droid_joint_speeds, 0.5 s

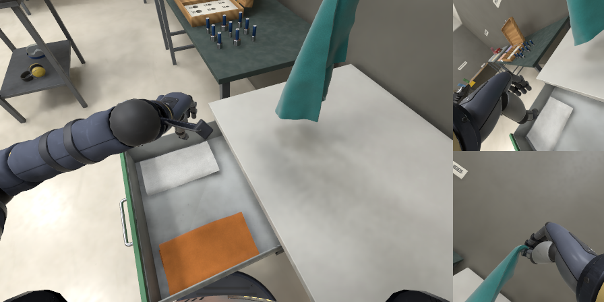R joints 143 21 -121 93 52 -104 97, 609 -233 1392, 51 -58 -64, 42 -48 77, 0, tips 17 40 125, 21 55 127, 4 49 127, -12 47 121, -28 49 109. L joints 56 41 -63 131 25 -87 63, 501 98 1003, 26 -5 -97, -95 18 -26, 47, tips 15 -16 124, 21 -78 126, 4 -78 125, -13 -79 122, -28 -80 109. Torso joints 707. Base. Head 0 54. Camera 123 0 1409, 59 0 -81, 0 -100 0

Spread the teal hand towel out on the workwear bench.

[-0.09, -0.22, 0.08, -0.18, 0.02, 0.10, -0.01, 1.00, 0.000, 0.000, 0.000, 0.000, 0.000, 0.000, 0.000, 0.000, 0.000, 0.000, 0.000, 0.000, 0.000, 0.000, 0.000, -0.01, 0.01, 0.00, 0.01, 0.00, 0.01, 0.00, 0.52, 0.000, 0.000, 0.000, 0.000, 0.000, 0.000, 0.000, 0.000, 0.000, 0.000, 0.000, 0.000, 0.000, 0.000, 0.000, 0.003, 0.000, 0.000, -0.187, 0.00, 0.00]
